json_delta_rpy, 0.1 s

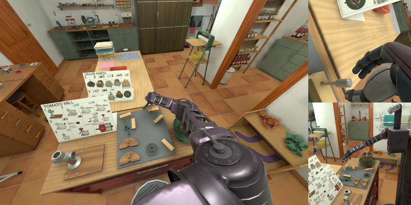R 617 -339 973, 0 -34 -94, 100 0 0, 26, tips 12 20 105, 20 59 105, 6 59 105, -9 33 55, -18 33 50. Base. Camera 117 -47 1613, 56 -37 -74, -55 -83 0

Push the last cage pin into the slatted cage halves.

{"arm": {"position": {"x": 0.4, "y": 0.0, "z": -4.4}}}
